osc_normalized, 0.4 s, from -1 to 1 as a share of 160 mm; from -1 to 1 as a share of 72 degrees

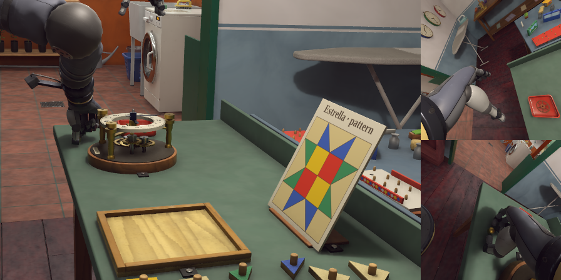R 406 -128 797, 1 0 -100, 53 85 0, 14, tips 17 26 106, 17 68 108, 7 43 74, -10 41 66, -22 39 59. L 631 -24 1109, 0 0 -100, -100 0 0, 96, tips 15 12 123, 21 -106 124, 4 -106 125, -13 -107 122, -28 -104 102. Base. Camera -137 -1465 1230, 55 79 -28, 83 -56 5

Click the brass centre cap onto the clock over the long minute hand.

[0.000, 0.000, -0.011, 0.000, 0.000, 0.000, 0.91, 0.003, 0.040, 0.003, 0.003, -0.023, 0.002, 0.000, 0.000, 0.000, 0.000, 0.000, 0.000, 0.000, 0.000, 0.000, 0.000, 0.000, 0.000, 0.000, 0.000, 0.000, -1.00, 0.000, 0.000, 0.000, 0.000, 0.000, 0.000, 0.000, 0.000, 0.000, 0.000, 0.000, 0.000, 0.000, 0.000, 0.000, 0.000, 0.000, 0.000]
